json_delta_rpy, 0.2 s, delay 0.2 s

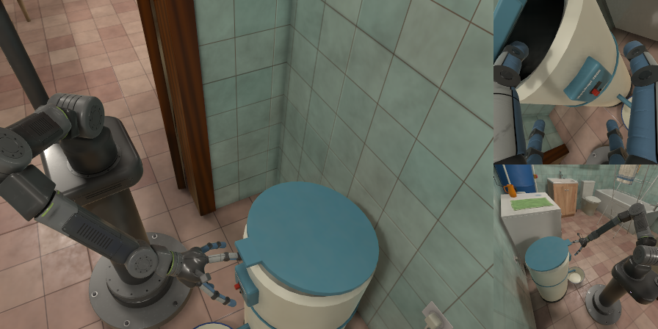R 222 -489 735, 76 -26 -59, -56 19 -81, 150, tips 0 -85 147, 86 0 147, 0 86 147, -86 0 147. Camera 41 -925 1691, 33 59 -74, 87 -49 0

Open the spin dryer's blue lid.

{"arm": {"position": {"x": 16.7, "y": -1.4, "z": 43.6}, "rotation": {"roll": 0.1, "pitch": -0.6, "yaw": 0.4}}}
